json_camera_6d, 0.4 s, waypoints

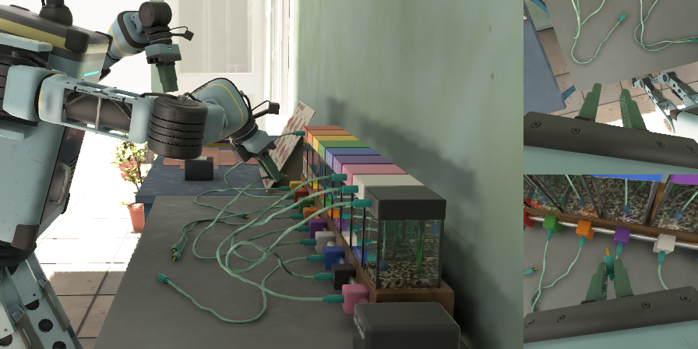R 29 1 1549, 52 74 43, 47 17 -86, 12. L -258 -245 1914, 19 98 10, -40 17 -90, 30. Base. Camera 1294, 1 -98 -19
{"right": {"position": [0.029, 0.001, 1.549], "rotation": [0.712, -0.652, 0.261, 0.474, 0.171, -0.864], "gripper": 0.012}, "left": {"position": [-0.258, -0.245, 1.914], "rotation": [0.899, -0.129, -0.418, -0.395, 0.172, -0.902], "gripper": 0.030}, "base": [0.000, 0.000, 0.000]}

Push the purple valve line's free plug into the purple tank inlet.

{"right": {"position": [0.093, -0.020, 1.468], "rotation": [0.783, -0.622, -0.013, 0.134, 0.188, -0.973], "gripper": 0.000}, "left": {"position": [-0.258, -0.245, 1.914], "rotation": [0.899, -0.129, -0.418, -0.395, 0.173, -0.902], "gripper": 0.030}, "base": [0.000, 0.000, 0.000]}
